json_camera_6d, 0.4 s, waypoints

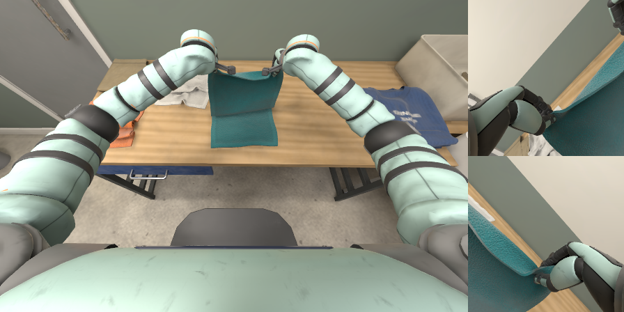R 151 -310 575, 0 17 99, 0 -99 17, 1, tips 15 31 105, 18 45 105, 6 45 104. L -69 -300 548, 0 16 99, 0 99 -16, 0, tips 17 -38 102, 19 -46 105, 7 -43 104. Base. Head 0 57. Camera 1382, 0 -46 -89
{"right": {"position": [0.151, -0.310, 0.575], "rotation": [-1.000, -0.003, -0.002, 0.003, -0.986, 0.166], "gripper": 0.001, "thumb": [0.015, 0.031, 0.105], "index": [0.018, 0.045, 0.105], "middle": [0.006, 0.045, 0.104]}, "left": {"position": [-0.069, -0.300, 0.548], "rotation": [1.000, 0.003, -0.002, -0.003, 0.987, -0.163], "gripper": 0.000, "thumb": [0.017, -0.038, 0.102], "index": [0.019, -0.046, 0.105], "middle": [0.007, -0.043, 0.104]}, "base": [0.000, 0.000, 0.000], "head": [0.000, 1.000]}

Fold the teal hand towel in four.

{"right": {"position": [0.151, -0.358, 0.611], "rotation": [-1.000, -0.002, -0.003, 0.002, -0.985, 0.172], "gripper": 0.000, "thumb": [0.019, 0.070, 0.081], "index": [0.016, 0.022, 0.091], "middle": [0.004, 0.034, 0.098]}, "left": {"position": [-0.069, -0.352, 0.585], "rotation": [1.000, 0.002, -0.003, -0.002, 0.985, -0.172], "gripper": 0.000, "thumb": [0.019, -0.068, 0.082], "index": [0.015, -0.021, 0.090], "middle": [0.005, -0.033, 0.098]}, "base": [0.000, 0.000, 0.000], "head": [-0.002, 0.999]}
